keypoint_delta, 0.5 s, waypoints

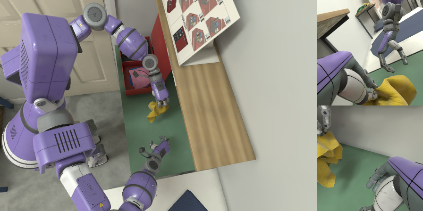R 96 1000 185, -23 84 50, 91 0 42, 39, tips 15 20 125, 21 74 126, 4 74 125, -13 75 121. L 100 902 351, 13 96 -24, -45 27 85, 0, tips 16 -40 125, 22 -53 126, 1 -51 125, -13 -47 122. Base. Camera 1113, 10 93 36, 99 -11 0

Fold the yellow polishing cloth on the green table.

R485514522500494516513494509t500500500i500500500m500500500r500500500 Lt505459476i496527487m504512493r500499500 B500500500
